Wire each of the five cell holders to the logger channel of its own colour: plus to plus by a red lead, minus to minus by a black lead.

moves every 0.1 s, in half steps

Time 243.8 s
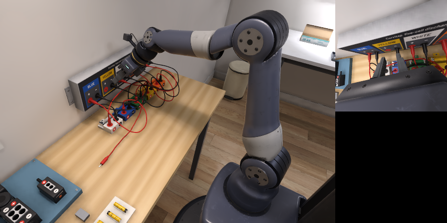C542 R458619423436577508530515594030e555545366

R537496427503464502500
R537500427502464501500
R538500427503464499500
R537502429504466500500
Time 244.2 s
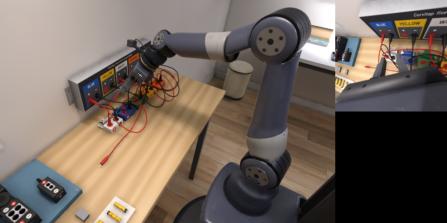C542 R466619407436576492503513599030e562542360

R537502427503464502500
R532502426502464501500
R527502423503464499500
R514502421504464500500
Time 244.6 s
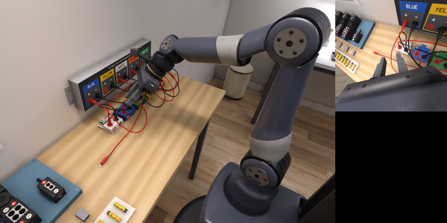C542 R473619391439576477476510597030e568540354

R500502422503466502500
R486502423502464501500
R472502427502464501500
R458504433503464502500
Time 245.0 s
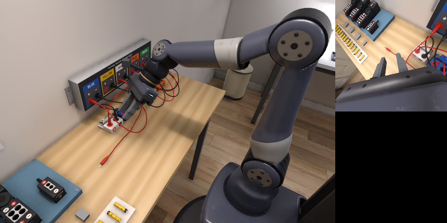C542 R470620374446576464451507587030e566540353

R451510440503466502500
R449520444503464502500
R455534450503464502500
R465552460503464502500
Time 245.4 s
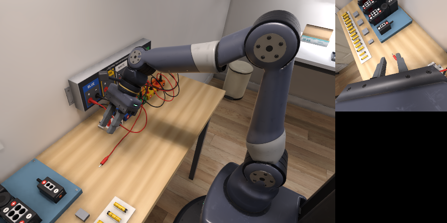C542 R459625361457577453429503571030e554543356

R475566475503466502500
R487574486503466502500
R497576494502466501500
R499566497502470501500
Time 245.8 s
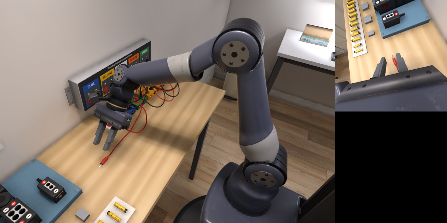C542 R455640357470578445413501550030e540550361

R502552501503478502500
R502536501502488501500
R502526501
R502516501
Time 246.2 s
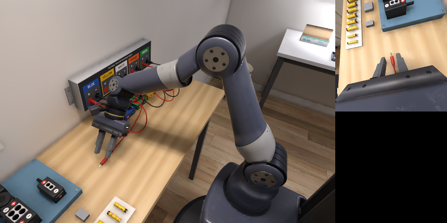C542 R455650357475578443408500540030e533554364

R502508501
R502502501
hold
hold
hold
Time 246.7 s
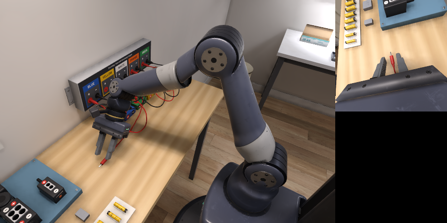C542 R455651357475578443409500541030e533555364

hold
R502500501
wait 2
R502500501500500500487
R503508499502502501500
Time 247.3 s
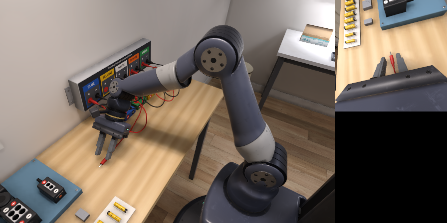C542 R455652357475578443409500541025e533555364

R505516498502504501500
R505520498
R503520499
R500514500
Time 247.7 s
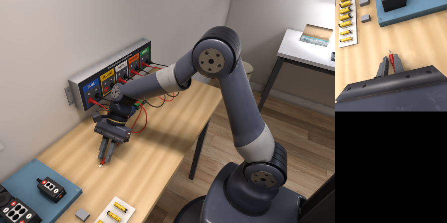C542 R456656357474579444409500542017e532556365

R502510501
R502506501
hold
R503500499
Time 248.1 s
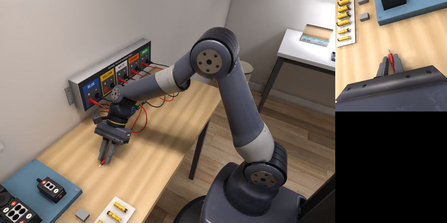C542 R456657357474579444409500542017e531556365

R503500499500500500483
hold
hold
hold
R500496500
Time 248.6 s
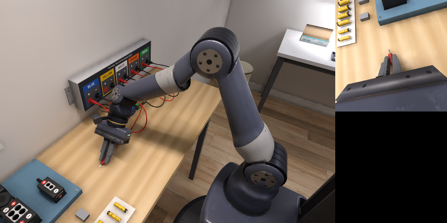C542 R456657357474579444409500542010e531556365

R500484500500502500500
R507470499500506500500
R528460500498516499500
R551458499498524499500
